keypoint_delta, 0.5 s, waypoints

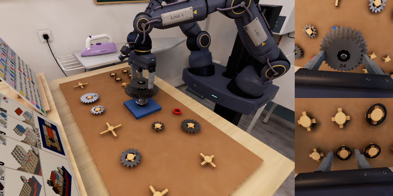R -59 447 858, 0 100 1, -56 0 83, 56. L -23 330 614, -4 100 -4, -67 0 74, 99. Base. Camera 482, 0 56 83, 100 0 0

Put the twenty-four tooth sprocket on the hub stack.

R500500500 L494508494518500504505501519 B500500500
